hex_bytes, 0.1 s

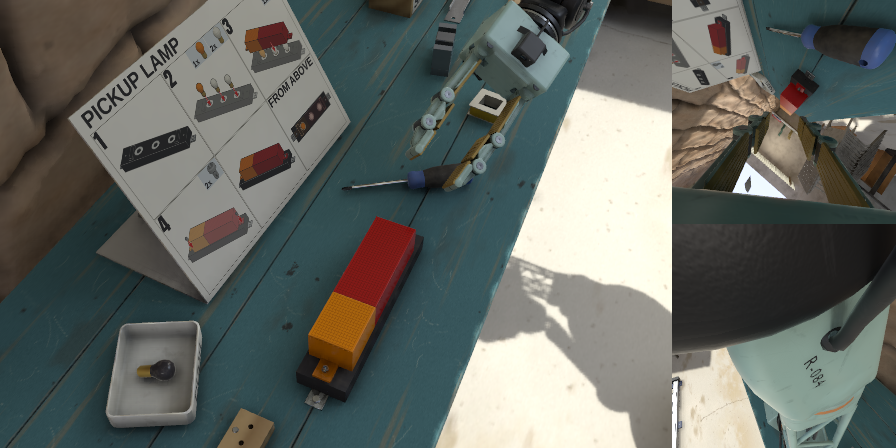R 143 674 722, -56 27 -78, 76 54 -36, 56. Camera 801, 0 75 67, 100 0 0

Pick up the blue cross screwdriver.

83D80379E8C184F916AEC
